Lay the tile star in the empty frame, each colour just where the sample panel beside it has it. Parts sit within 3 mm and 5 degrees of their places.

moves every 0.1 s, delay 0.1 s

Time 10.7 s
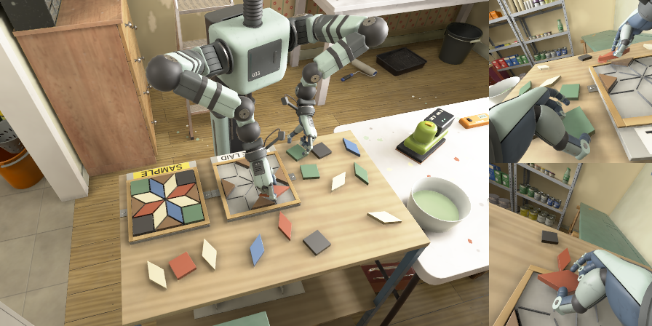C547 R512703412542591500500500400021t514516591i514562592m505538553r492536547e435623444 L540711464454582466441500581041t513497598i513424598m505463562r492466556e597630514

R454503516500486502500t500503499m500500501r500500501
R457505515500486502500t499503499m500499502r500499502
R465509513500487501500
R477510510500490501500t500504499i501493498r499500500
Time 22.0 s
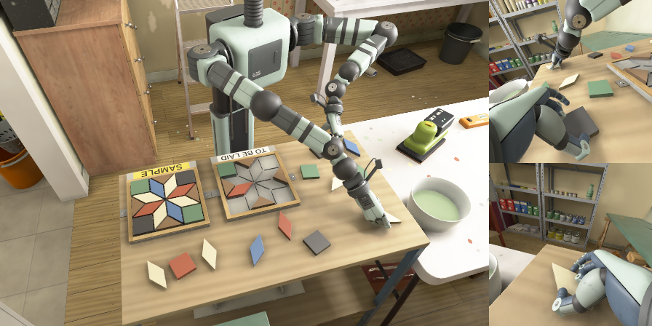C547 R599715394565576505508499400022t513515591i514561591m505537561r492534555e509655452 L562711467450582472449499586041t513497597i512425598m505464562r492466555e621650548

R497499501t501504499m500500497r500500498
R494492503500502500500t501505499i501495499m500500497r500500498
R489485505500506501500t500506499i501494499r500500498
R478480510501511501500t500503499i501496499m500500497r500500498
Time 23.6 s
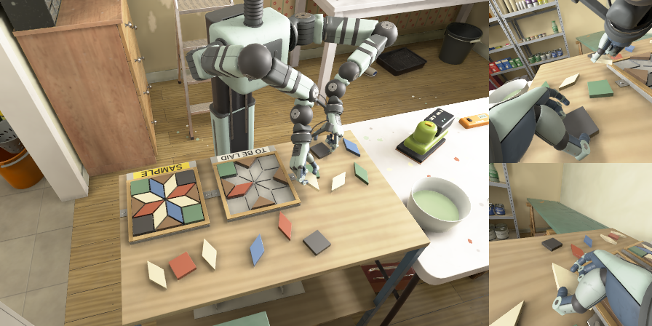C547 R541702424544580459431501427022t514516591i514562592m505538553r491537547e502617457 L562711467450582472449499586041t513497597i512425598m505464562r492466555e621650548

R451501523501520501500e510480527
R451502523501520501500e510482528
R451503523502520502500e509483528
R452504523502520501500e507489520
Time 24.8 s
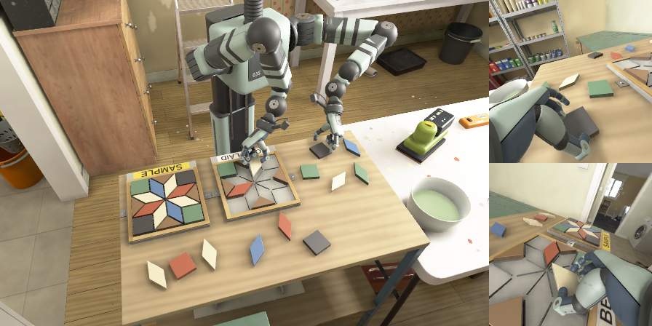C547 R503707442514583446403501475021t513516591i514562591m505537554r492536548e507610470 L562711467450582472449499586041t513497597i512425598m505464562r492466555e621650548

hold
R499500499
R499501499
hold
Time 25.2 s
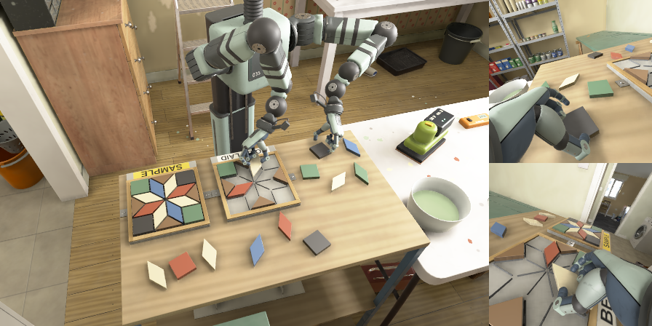C547 R504707441514583446403501475021t513516591i514562592m505537555r492536549e507610469 L562711467450582472449499586041t513497597i512425598m505464562r492466555e621650548

hold
hold
R500505501500498499500 L497506501
R502510502500496499500 L496512501500499500500
R501510502500497500500 L497512500
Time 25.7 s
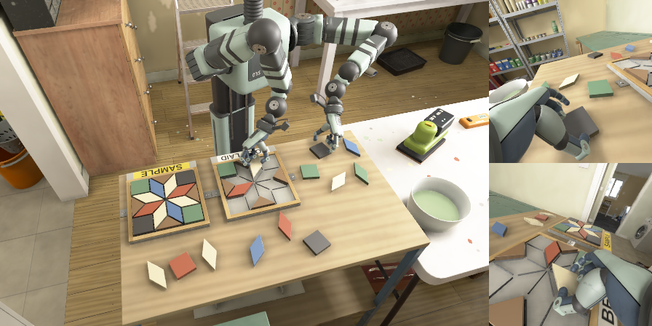C547 R504709441516583446404501473021t513516591i514562592m505537555r492536549e508612469 L561713467450582472449499586041t513497597i512425598m505464562r492466555e621652547

R499507500i500497499r500500501 L499508500t500498498i500502498e500511501
R498503499t500501500i500499500r500500501 L499504500t500495494i500505494e500507501
R498501499t500499500i500501500r500500499 Lt500495494e500503500
Rr500500499 Lt500496496i500504496
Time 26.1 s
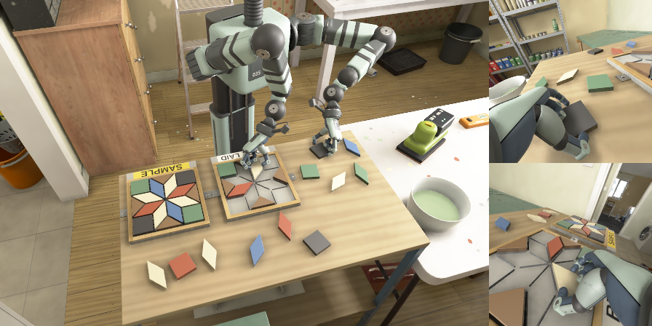C547 R504712441517583446404501472021t513516591i514562592m505537555r492536550e510614469 L561716467451582471449499586035t513494594i512428594m505464562r492466555e621654547

R498500500t500498500i500502500 Lt500499503i501502502
Rt500497500i500504500m500500503r500499503 Lt500498504i501503503m500500498r500500498
Rm500500505r500499504 Lm500500497
Rm500500505r500499504 Lt499496498i500504497r500500497
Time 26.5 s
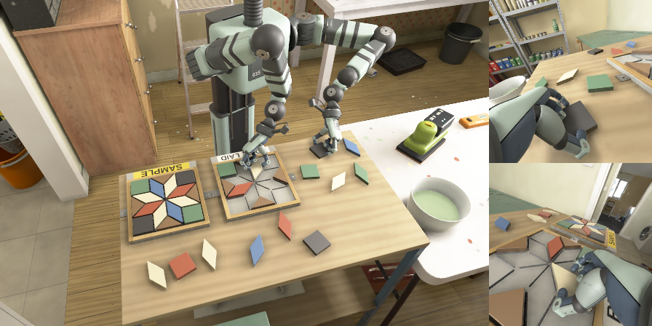C547 R504712441517583446404501472025t513513591i514565592m505537557r492535550e510614469 L561716467451582471448499586032t513492595i513430595m505464561r492466554e621654547

Rm500500504r500499504 Li500504497m500500497
R499499499t499499500i499501500 Lt499496498r500500498
R502493496t499496501i499505501 Lt499495499i500505499m500500497r500500498
R505486491500499500500t499492505i499508505 L498499501t500493499i501506498r500500498
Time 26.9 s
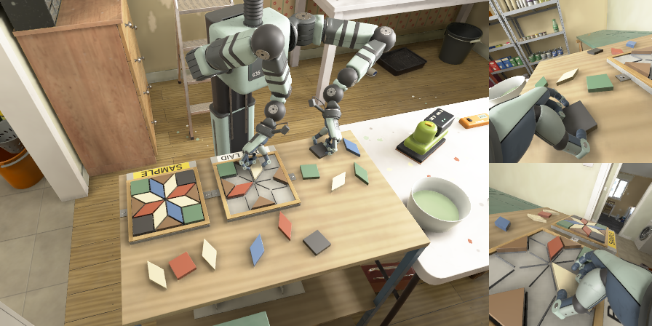C547 R504712440517583446404501472028t513512591i513567592m505537562r492534555e509613469 L561716467451582471449499586032t513492593i513431593m505464558r492466552e621654547

R512484480499497500500t500493505i500508506 L496492500500501500500m500500498r500500498
R517487470499495499500t500496504 L492483498500502499500
R521490464499495499500t500497503 L482476493500503499500t500492499m500500498r500499498
R522492461499495499500i500500501 L472474490501505499500
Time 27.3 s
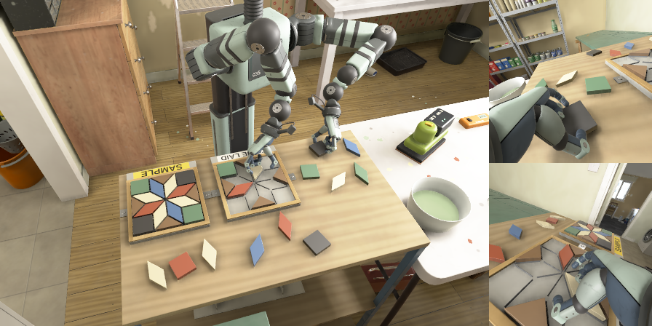C547 R511706430520582446406501467040t512504596i513576598m505537562r492534555e505609468 L559712466451582472450499587032t513492593i513431592m505464555r492466549e619649543

R523495460499495499500 L464478488501507498500
R523496461499494499500 L461483487501507498500i500507499m500499499r500499499
R524497461499494499500 L460489487501506498500e477488460
R524499461499495499500 L459492486501506498500
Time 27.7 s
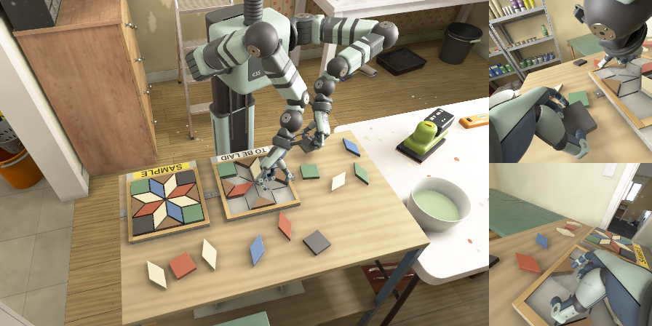C547 R521703412524581447409501460041t512503598i513576599m505537562r492534555e505612465 L544704461450584478459499591032t513492593i513430592m505463554r492465548e611641527

R524500462499495500500 L459495486500506499500
R524501461498494500500 L459497486500506499500
R524503461498494499500 L459500487500506498500
R524504462499495498500 L461503488501506498500e471503472
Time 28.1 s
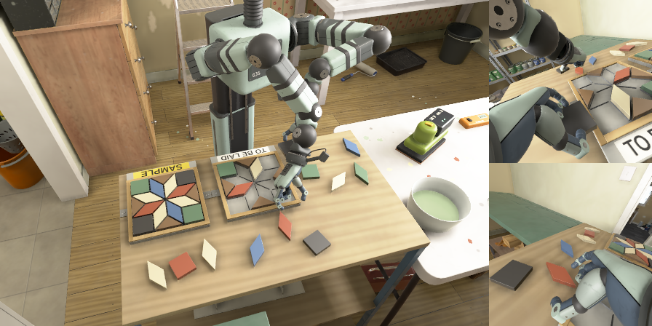C547 R532704395528580448412500453041t512503598i513576599m505537562r492534555e508621461 L527702455450585483467500594033t513492593i513430592m505463553r492464547e597638512

R524506462499495499500 L467508490501506498500e477510478
R523508464499495499500 L476510492500505499500
R520511472499495499500 L487506496
R514512481499496499500
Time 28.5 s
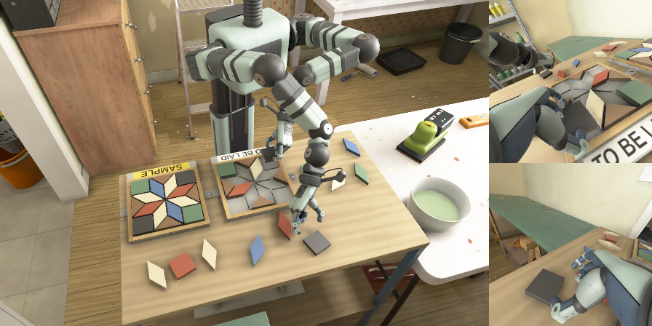C547 R542707378533580449415501447041t512503598i513576599m505537562r492534555e512635458 L514706451451586488475499597033t513492593i513430592m505463553r492464547e589641505

R506507492
R501502499499499499500
hold
hold
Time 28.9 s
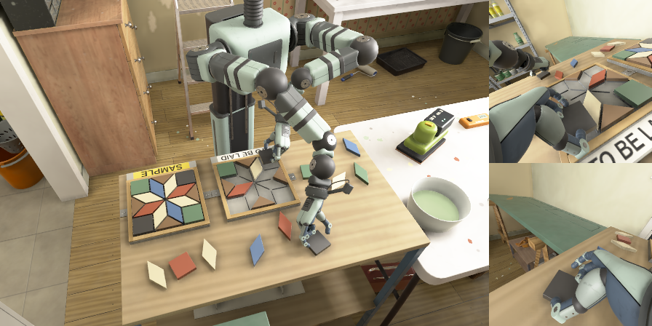C547 R545710374535579450417501444041t512503598i513576599m505537562r492534555e512639457 L514706451451586488475500597033t513492593i513430592m505463553r492464547e589641505

hold
hold
R499499502 L501500501
L501500502
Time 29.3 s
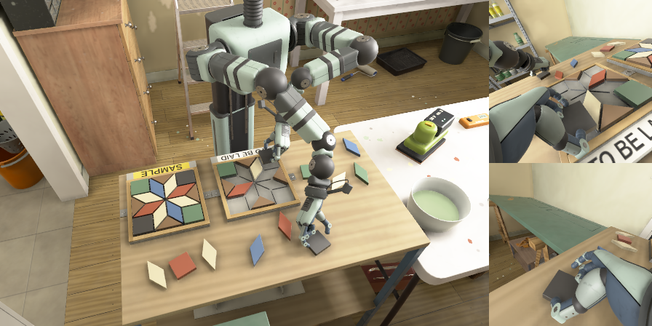C547 R545711374535579450417501444041t512503598i513576599m505537562r492534555e512639457 L514706451451586488475500597033t513492593i513430592m505463553r492464547e590641505

R499498502
hold
L500499501
hold
R500502501 L501503501
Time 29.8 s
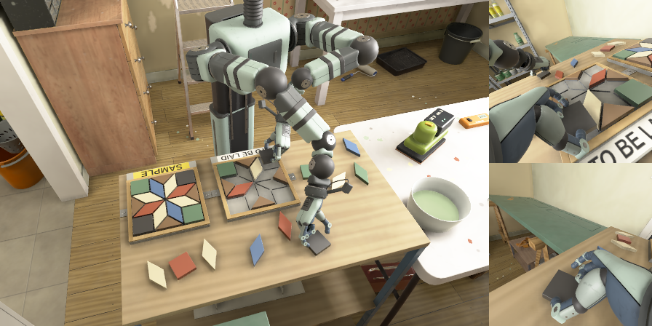C547 R545710374535579450417501444041t512503598i513576599m505537562r492534555e512638457 L514706451451586488475500597033t513492593i513430592m505463553r492464547e590641505

R500508501500499500500 L502509501501501499500
R501511501 L502512501
R500509500 L500512501
R499505501t500504496i500497496 L499509501t500496499i500504499
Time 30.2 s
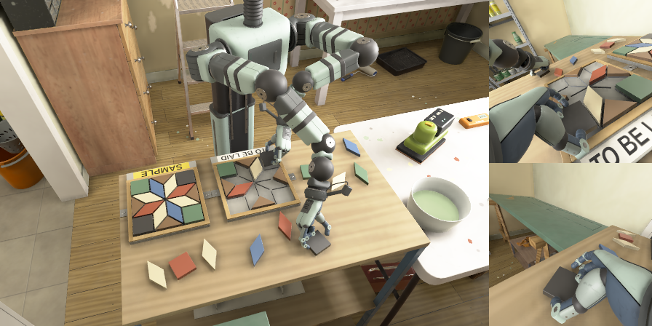C547 R545714374536579450418501443041t512503598i513576599m505537562r492534555e513642457 L515710451452587489476499597033t513492593i513430592m505463553r492464547e590644505

R499503502t500505494i500495494 L498504501t500501500i500501500
Rt500505494i500495494 Li500499501
Rt500502499i500499500 Lt500501502i500499502
Rt500501503i500497502 Lt501502502i500498502
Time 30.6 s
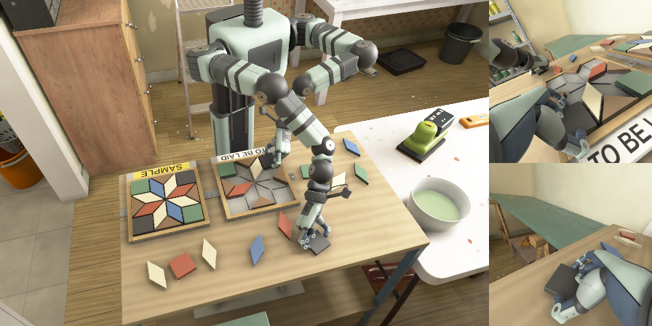C547 R545715374536579450418501443034t513507592i513571593m505537562r492534555e513643457 L515712451452587489476499597034t513492593i513430593m505463553r492464547e590645505

Rt500503503i500496502m500500498r500500498 L499500500t500503504i500497504m500501503r500501502
Rm500500497 Lt499503502i500497503m500500505r500501504
Rt500504500i501496499r500500497 Lm500501506r500502505
Rm500500497 Lm500500505r500501505
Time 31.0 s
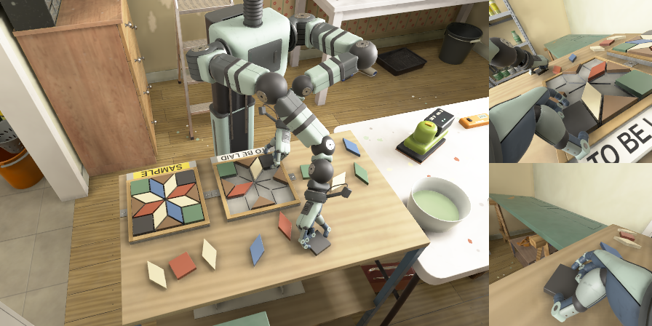C547 R545715374536579450418501443034t513507595i513571595m505537560r492534553e513642457 L515712451452587489476499597038t513495596i512426597m505463557r492465550e590645505

Rr500500498 L499497501t500497496i500503496m500500504r500501504
Ri500497499m500500498r500501498 L497492502t500495494i500504494r500500503
L485493506t500495495i500504495
L467500512t500497498i500501499
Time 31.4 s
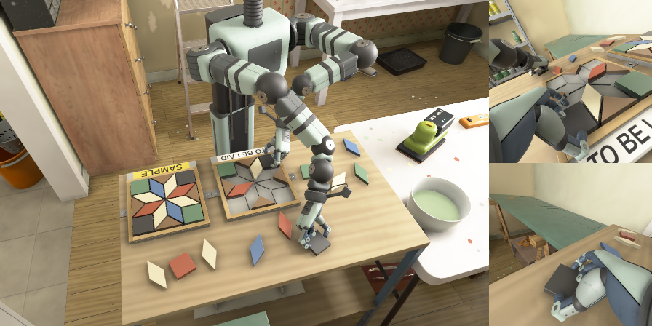C547 R546715374536579450418501443033t513508595i514570594m505537557r492534551e513642457 L514710451452587489475499597033t512492592i513430592m505463562r492466555e588643503

L466505512t500497499i500502500r500500499
R498501501500500500500 L481506507t500499500i500501500r500499500
L498505503t500498500i500501499r500499500e501507500
L507503503t501500500r500500501e509508504
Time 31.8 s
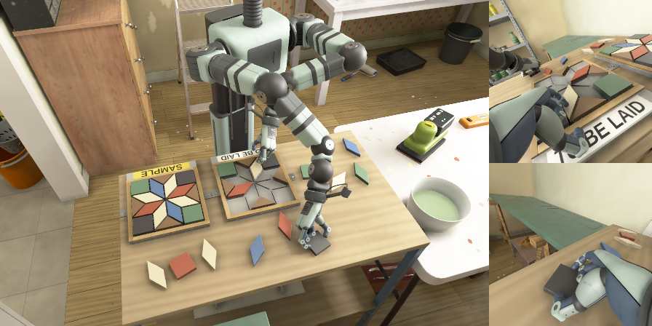C547 R545715374536579450418501443033t513508595i513569594m505537557r492535550e513643457 L503712455452587489476499597029t512489591i513432592m505463562r492466555e580644499

L508501503e509505504
L506500503501500500500i500500501e507500504
Rt499504499i500495499m500500499r500500499
Rt499505499m500501498r500501499 L499499501
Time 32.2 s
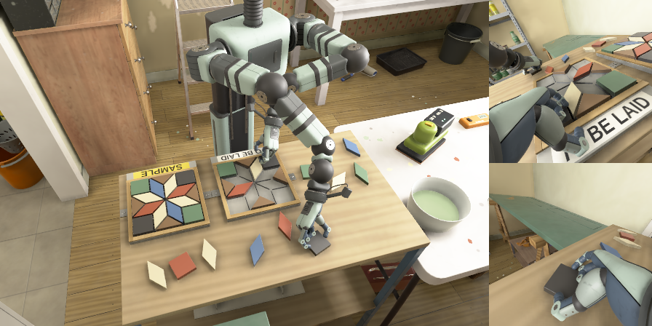C547 R545715374535579450418501443033t513508595i513570593m505537557r492535550e513643457 L506713455452587489476498597028t513489591i513432591m505463562r492466556e583645500

Rr500501498 L498498500
Rt499505499i500494499m500500498
L499499501
Rm500500499
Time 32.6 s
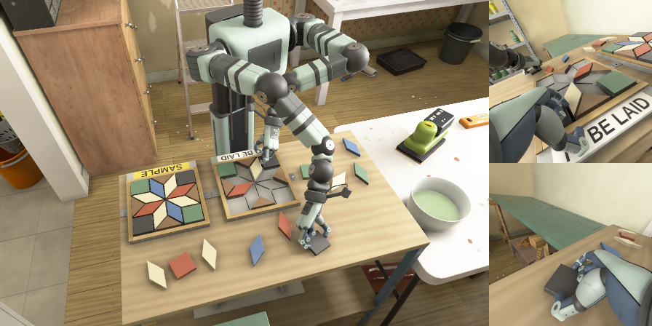C547 R545715374536579450418501443032t513509594i513570593m505537554r492536548e513643457 L505713455452587489475498597028t513489591i513432592m505463562r492466556e582644500

hold
Rt499507499i501493498m500501499r500500499
hold
hold
L499499502
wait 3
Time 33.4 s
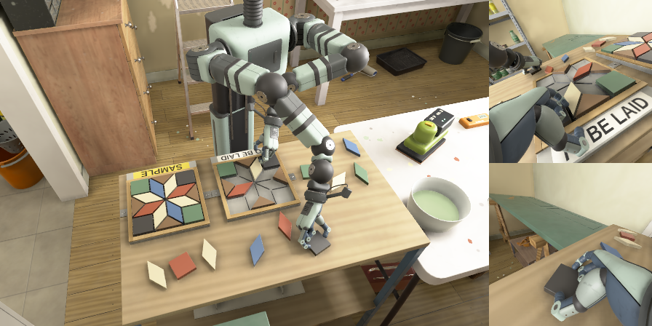C547 R545715374536579450418501443033t514509593i513570593m505538553r492536547e513643457 L505712456452587489475498597028t513489591i513432592m505463562r492466556e582644500

R496492503 L504492500t499503501i499497501
R492483505500502500500 L510484498499501501500t500507505i500493505
R483476510500504501500 L521481495499503502500t500507506i500493506
R473476517501506501500 L533483492499504503500
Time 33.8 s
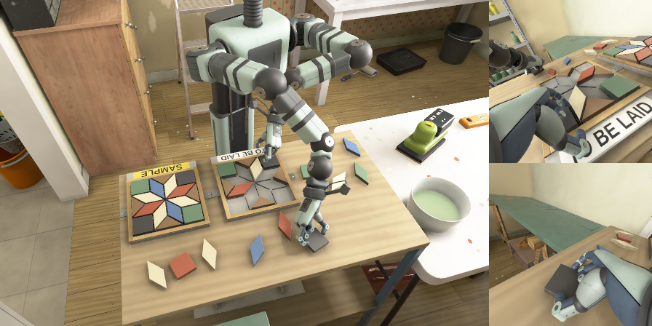C547 R542710376534579449416501446033t512509594i513570593m505538553r492536547e511635457 L510707454450586490477498597037t513494595i513426596m505463562r492466556e588641504

R466479520501507501500 L541488490499505503500t499503503
R461484521502507501500 L545493489499505502500
R460489522502507501500 L545498488499505502500e532512531
R459492522502507501500 L545502487499505503500e526516527
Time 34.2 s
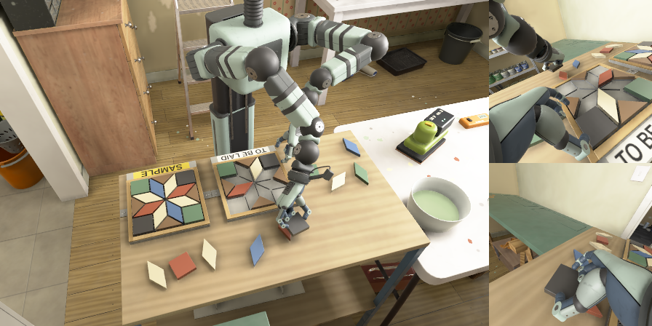C547 R526703385528581448411501454033t512509594i513570593m505538553r492536547e503620457 L528704448446584493485499599041t512497598i513425598m505463562r492466556e603644516

R458495522502506501500 L545506487499505503500
R459496522501506501500 L542510488499504503500
R458498523501507501500 L532514491499504502500
R458500523502507500500 L521516495499503502500
